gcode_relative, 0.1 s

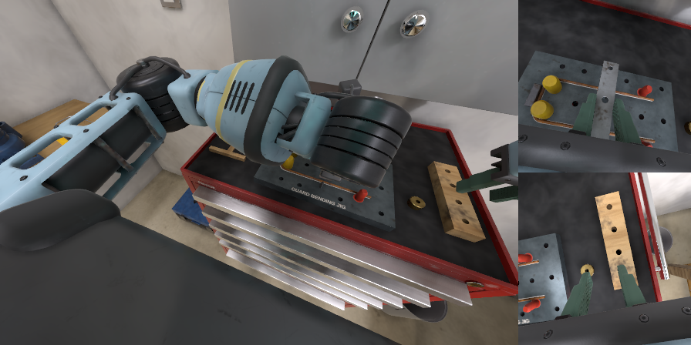R 477 -265 97, 36 0 -93, -1 -100 0, 37. L 489 -22 77, 69 -4 -72, -5 -100 1, 25. Base. Camera 186 28 343, 59 23 -77, 37 -93 0

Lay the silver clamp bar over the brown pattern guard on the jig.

T2 G91 G1 X-0.7 Y0.3 Z-1.8 A0.0 B0.0 C0.0 S0.1
